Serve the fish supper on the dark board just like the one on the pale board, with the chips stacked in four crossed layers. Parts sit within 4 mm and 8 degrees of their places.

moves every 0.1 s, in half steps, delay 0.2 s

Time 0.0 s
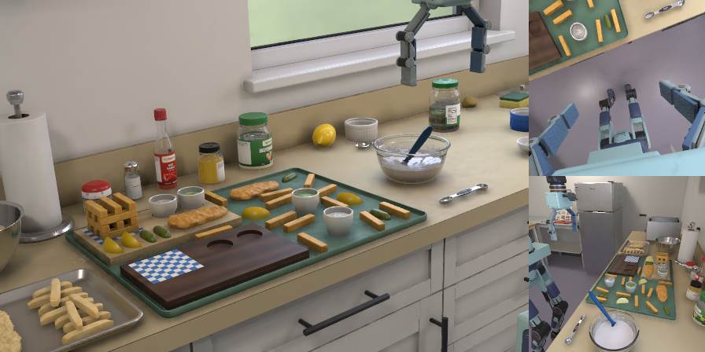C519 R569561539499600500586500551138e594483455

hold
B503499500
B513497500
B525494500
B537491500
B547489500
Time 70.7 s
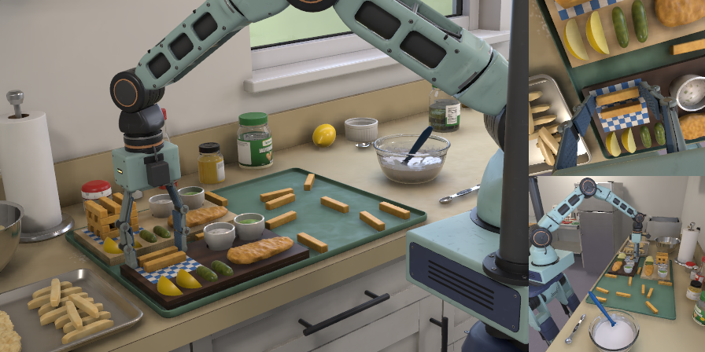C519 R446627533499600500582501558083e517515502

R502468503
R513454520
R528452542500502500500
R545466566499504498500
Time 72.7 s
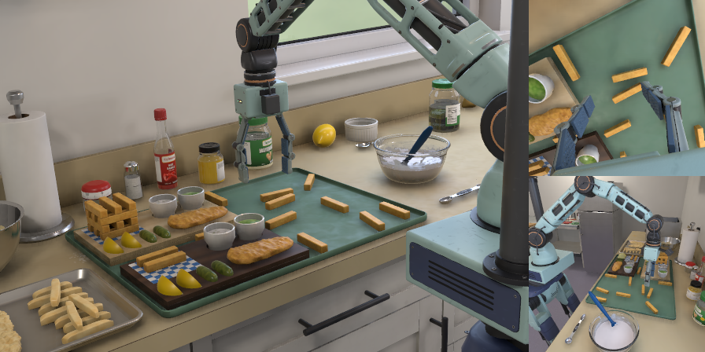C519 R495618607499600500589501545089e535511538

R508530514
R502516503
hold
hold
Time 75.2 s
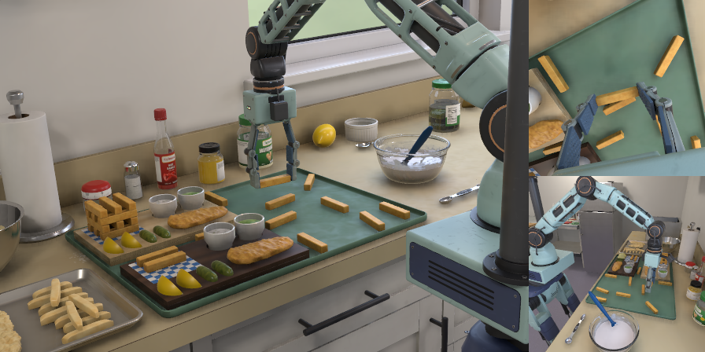C519 R497622611499600500589501545074e536512541

R454492406497496500500
R455498408500496500500
R454500406500494500500
R454500406
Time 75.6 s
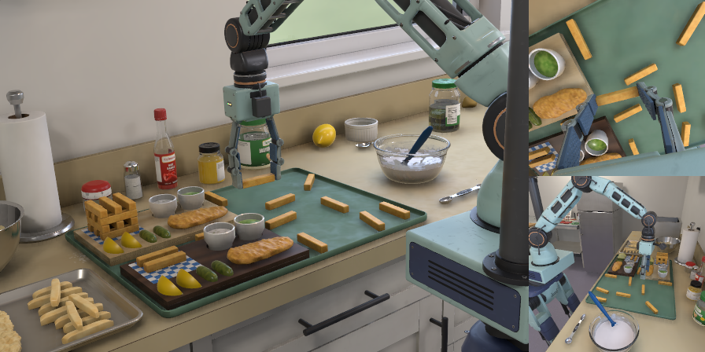C519 R488616591500600500588500547075e535505528

R455500405497496500500
R455500405498494501500
R452500405498494501500
R454500406500496500500
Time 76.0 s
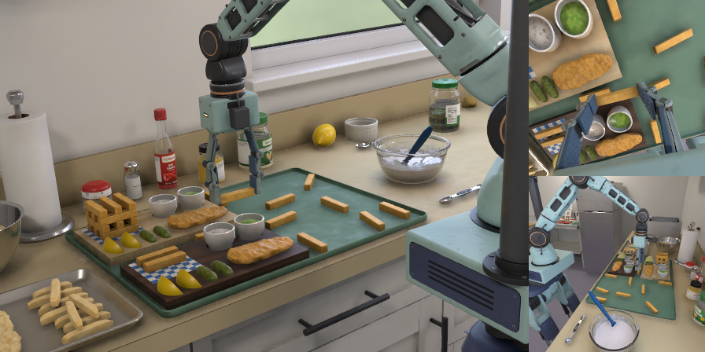C519 R478615570500600500586500550075e533502518

R454500406500496500500
R455500408500496500500
R455500408498496501500
R456508410498494501500
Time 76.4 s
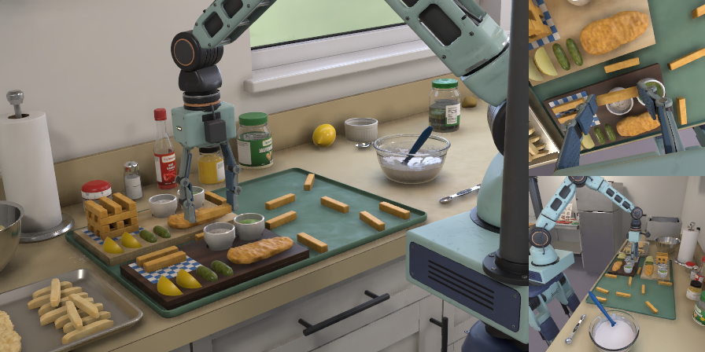C519 R468616549499600500584500553075e531501508

R457516414e478516459
R466526428500496500500
R475534446
R485534471
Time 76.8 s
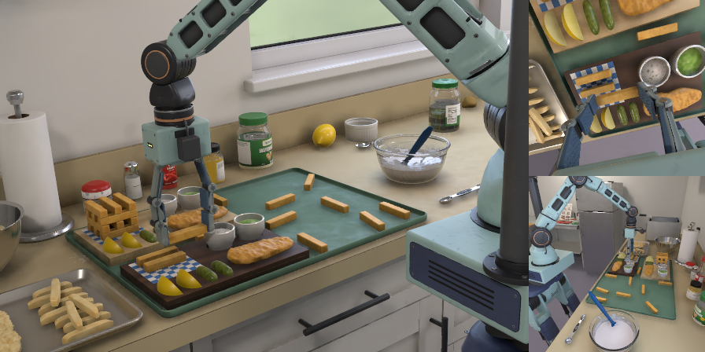C519 R459617532499600500583501556075e528502499

R493530488
R499518496
R500506500
hold
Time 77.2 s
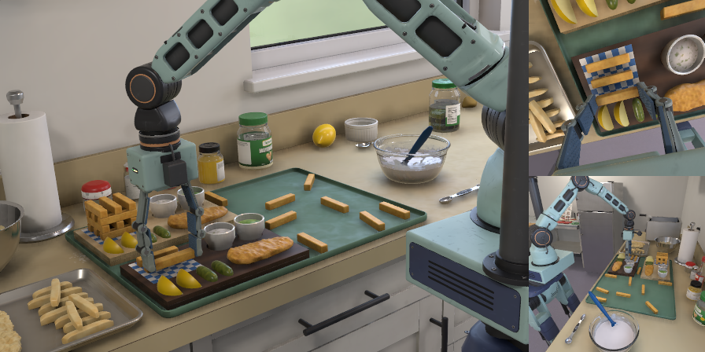C519 R454624521499600500582500557075e524506496

hold
R500506500
R500512500
R500512500
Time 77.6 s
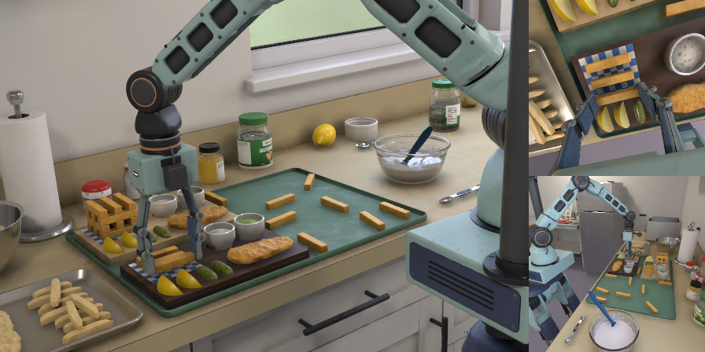C519 R454625521499600500582501557075e523507496

R500506500500500500510
R500502500500500500508
R500500500
hold
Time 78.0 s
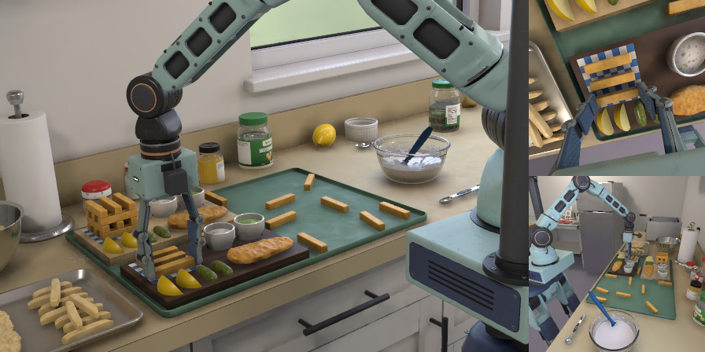C519 R454627521499600500582501557075e523507496

R500496500
R500482500
R506466501500500500460
R530458512500500500460
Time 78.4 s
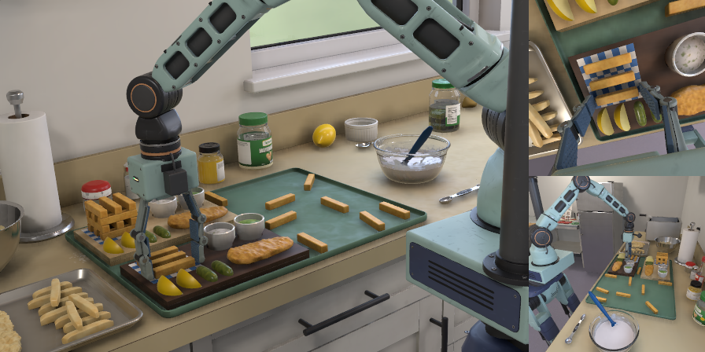C519 R454627521499600500582501557083e523507496

R558460525500502500460
R581474538500502500462
R593490543
R600500546499502498500
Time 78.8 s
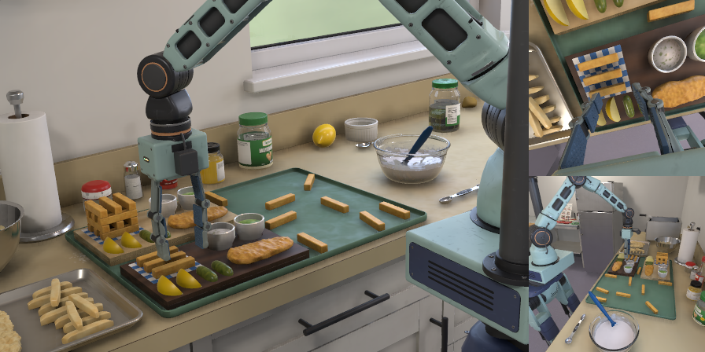C519 R461619524499600500582501557052e530501497

R602500544
R605500545500502497500
R602500544500502497500
R600504546
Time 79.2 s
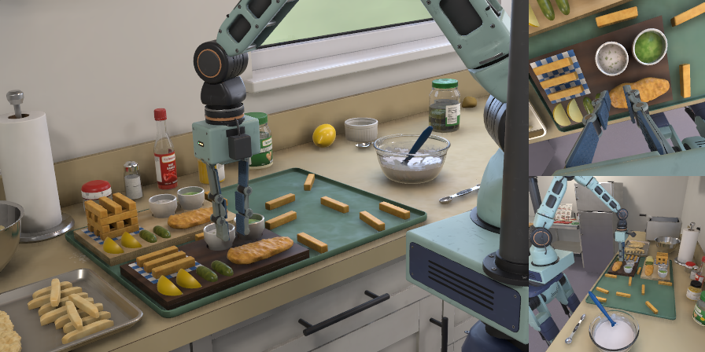C519 R482618534499600500583501556028e542492501

R596508544500502500500
R583518536
R565528527500502497500
R538532516
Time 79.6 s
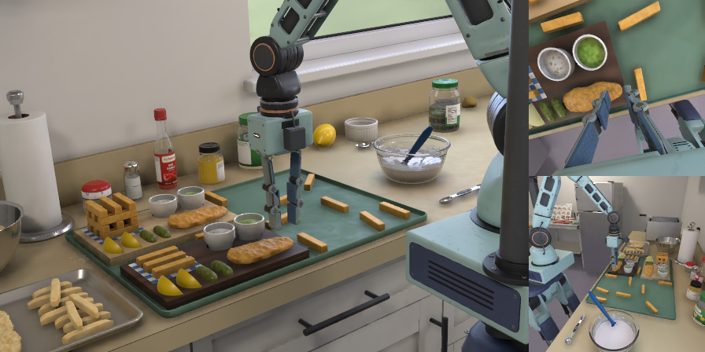C519 R504619544498600500584501555028e554487505

R516528508
R504516502e484508500
Re491504495
hold
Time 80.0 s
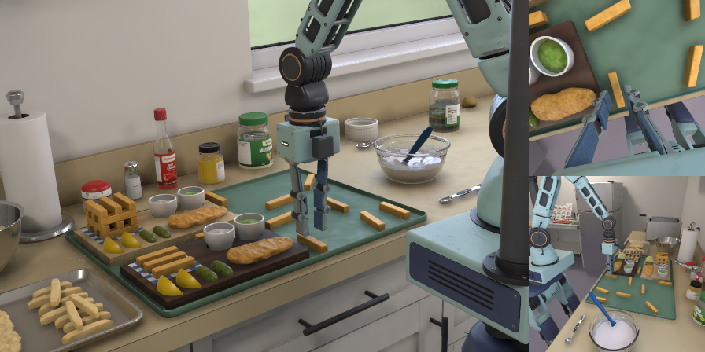C519 R514625548499600500584501554028e554487508

R500500500
R500504500
R500512500
R499522498500502500500
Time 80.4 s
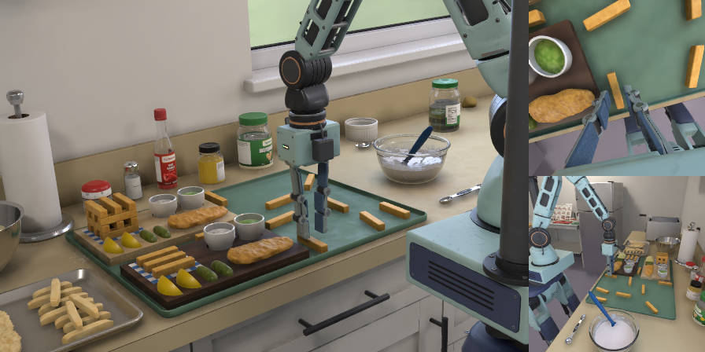C519 R514625548500600500584500554028e552488507

R497524500
R498520501
R500512500
R500506500
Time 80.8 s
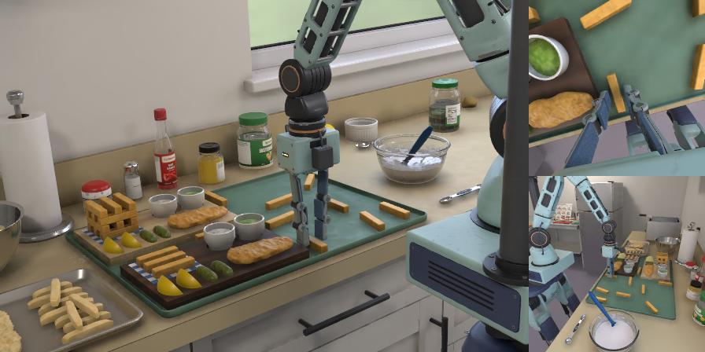C519 R513629548500600500585500553028e549489509

hold
R500500500
R500500500500500500486
hold
hold
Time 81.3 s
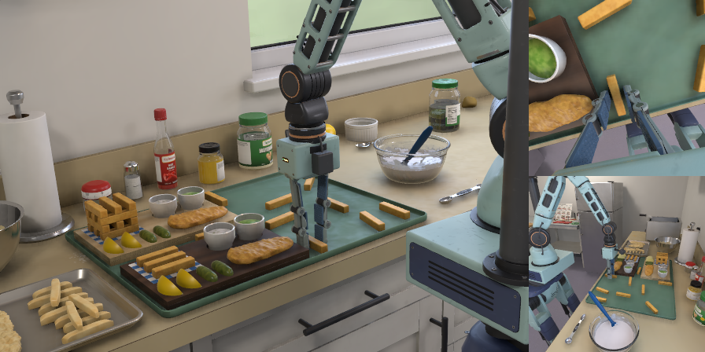C519 R513631548500600500585500553027e548490510

hold
R500496500
R500482500
R497466500
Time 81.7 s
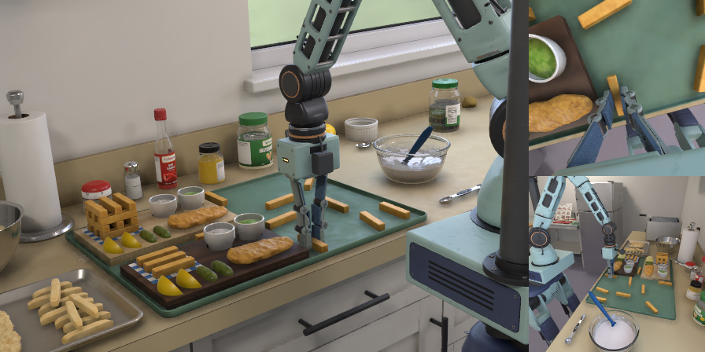C519 R513631548500600500585500553015e548490510

R483446495
R464436490
R437448481500498500500
R412468476
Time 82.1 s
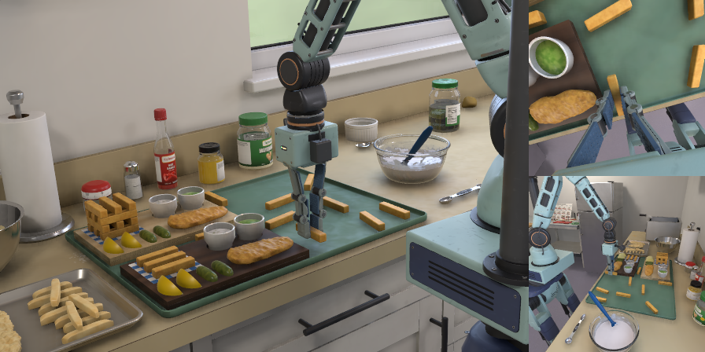C519 R512624547499600500585500553015e553487507

R399484473500498500500
R397494470500496500500
R397498470
R395502471
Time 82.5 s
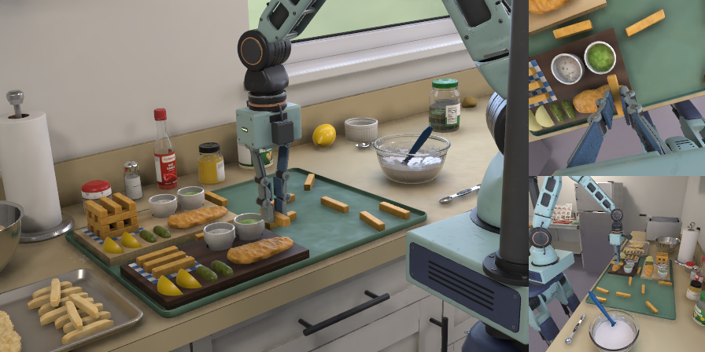C519 R494615543500600500584500554015e549489503

R398502471500498503500
R405504474500496503500e443540486
R416512478e444542488
R431520481500498500500e455538495
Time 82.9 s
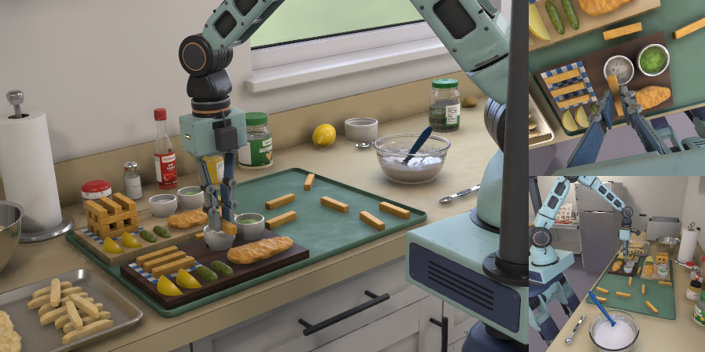C519 R472615536500600500583500556015e536496502

R458524490
R481522495
R493514498
R498504501
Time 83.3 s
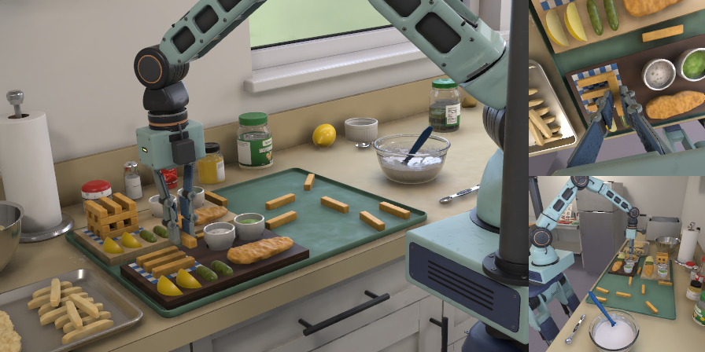C519 R457619532501600500582499558015e525505500

hold
hold
R500508500
R500514500501498502500
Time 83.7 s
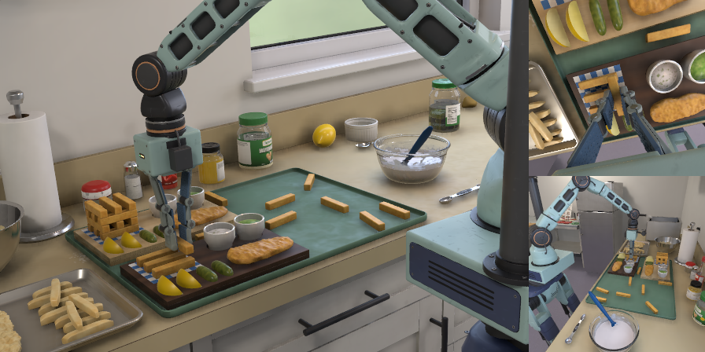C519 R456621531500600500582500557015e525506500

R500512500
R499504498500500500508
hold
R500500500
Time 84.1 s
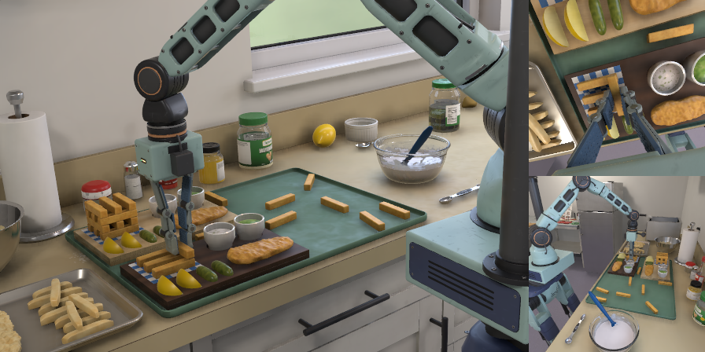C519 R456623532499600500581500558015e524506500

hold
R500498500
R500484500
R501468504
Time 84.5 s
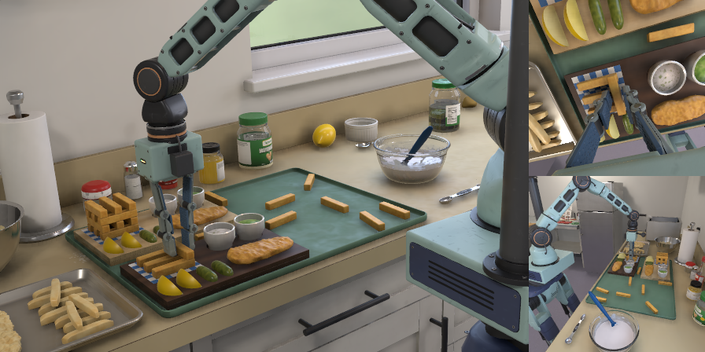C519 R456623531500600500582500558023e524506500

R504458527500500500503
R508458558
R512474585
R513492600
